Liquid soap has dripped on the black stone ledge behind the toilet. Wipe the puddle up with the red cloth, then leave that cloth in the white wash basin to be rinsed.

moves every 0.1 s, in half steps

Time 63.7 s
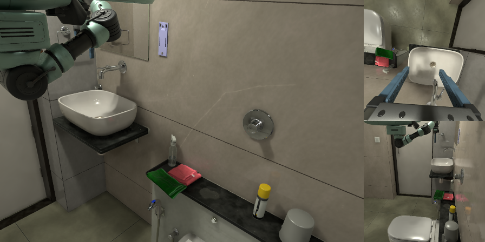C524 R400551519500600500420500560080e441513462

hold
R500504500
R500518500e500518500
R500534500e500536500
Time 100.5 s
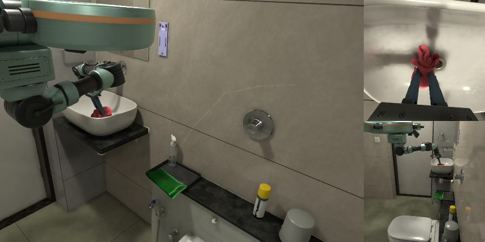C524 R405628542522594526422500563018e441556470

R500530500
R500516500
R500504500
hold
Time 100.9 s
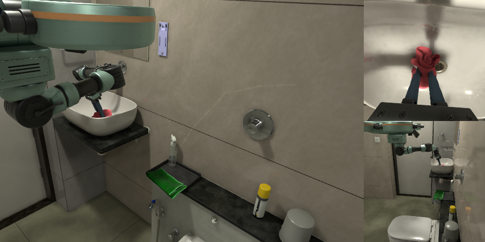C524 R405631542521594526422500563018e441558470

hold
hold
hold
hold
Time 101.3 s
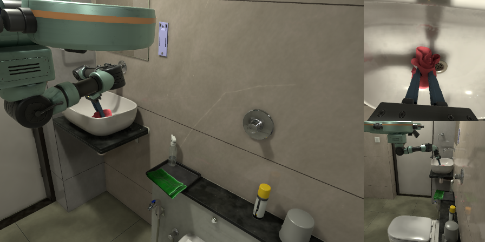C524 R405631542521594526422500563018e441558470

hold
hold
R500500500500500500537
hold
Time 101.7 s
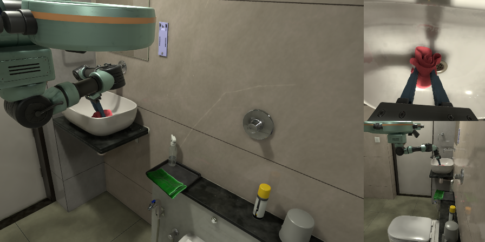C524 R405631542522594526422500563036e441558470

hold
hold
hold
hold
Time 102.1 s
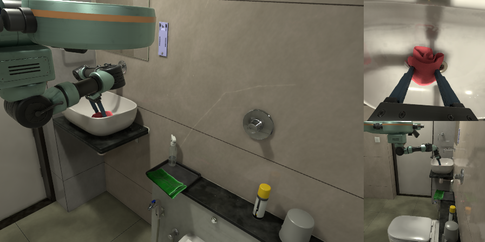C524 R405631542521594526422500563055e441558470

R499496497
R498484492
R497464486
R493442477e508460486
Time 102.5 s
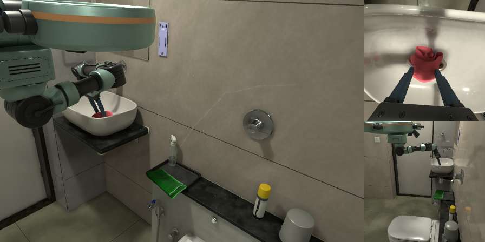C524 R404627541521594526422500563055e442556469

R492426467
R490416463
R490414463
R492418464e504452479
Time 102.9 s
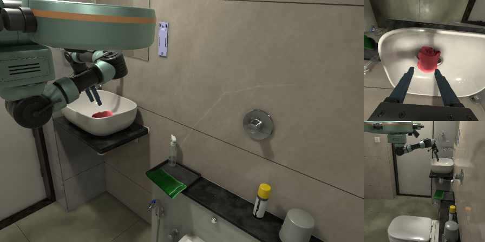C524 R402607532521594527422500563055e444546465

R493430470
R495450478
R496470488e502496497
R499486494e502504501
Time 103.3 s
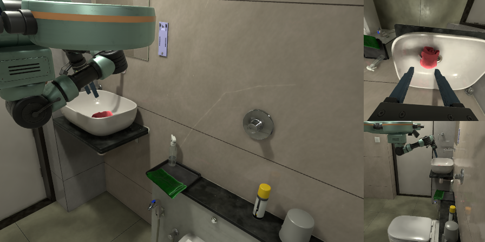C524 R401597528521594527422500563055e445540462

Re501506503
hold
hold
hold
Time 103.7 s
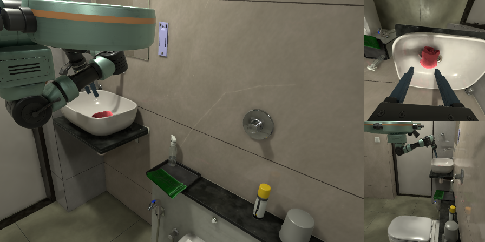C524 R401597528521594526422500563055e445541462

hold
hold
hold
hold
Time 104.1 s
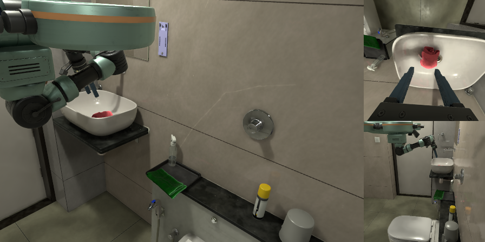C524 R401597528521594526422500563055e445541462

hold
hold
hold
hold
